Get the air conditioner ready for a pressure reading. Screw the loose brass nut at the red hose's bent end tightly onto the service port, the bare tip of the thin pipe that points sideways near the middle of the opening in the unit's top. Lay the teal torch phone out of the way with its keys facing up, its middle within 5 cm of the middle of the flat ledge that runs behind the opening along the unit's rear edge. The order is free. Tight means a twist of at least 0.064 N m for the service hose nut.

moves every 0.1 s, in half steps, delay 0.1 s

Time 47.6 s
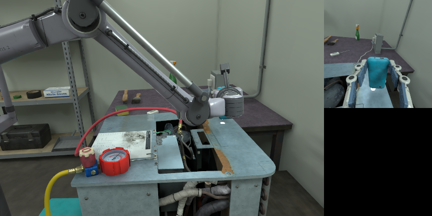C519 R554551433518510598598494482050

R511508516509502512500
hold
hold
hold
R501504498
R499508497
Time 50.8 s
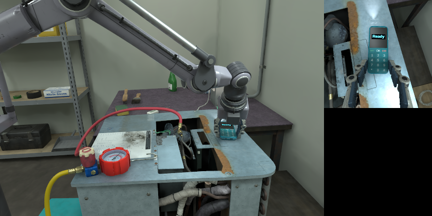C519 R550576408509587549598500481050

hold
hold
hold
R500498500500500500507
R497488493
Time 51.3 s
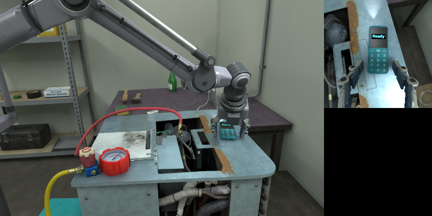C519 R550576408509587549598500481077

R496474484500500500516
R487454467505506499500
R475436452514510497519
R462428442522516495500
R457428439526520492500
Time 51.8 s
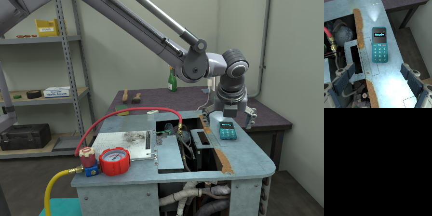C519 R545563398516581556597499474106

R464440448522518495500
R476460467515512498500
R487480483508506498500
hold
hold
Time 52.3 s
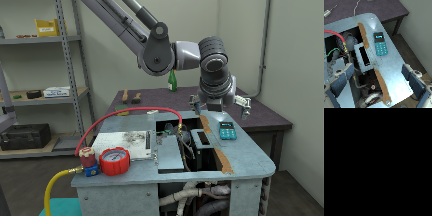C519 R539553389525573563593499464106

hold
hold
hold
hold
hold
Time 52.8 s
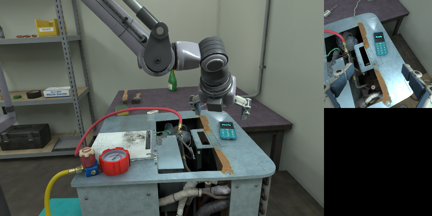C519 R539553389525573563593500464106

hold
hold
hold
hold
hold
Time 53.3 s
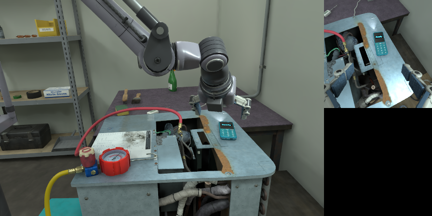C519 R539553389525573563593500464106

done
